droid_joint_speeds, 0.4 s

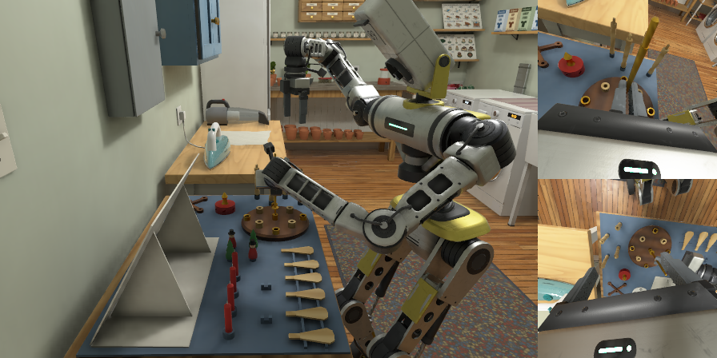R joints -3 122 32 122 -48 93 -136, 292 -279 333, 0 0 -100, 0 100 0, 110. L joints 53 2 -55 80 -89 70 -52, 394 -182 148, -29 -82 -50, -94 33 0, 7. Torso joints 369. Base. Camera 768 796 562, -32 -88 -35, -94 34 0

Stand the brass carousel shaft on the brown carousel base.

[0.00, 0.00, 0.00, 0.00, 0.00, 0.00, 0.00, 0.00, -0.05, 0.00, -0.02, -0.04, -0.01, -0.03, -0.08, 1.00, 0.000, 0.000, 0.000, 0.000]
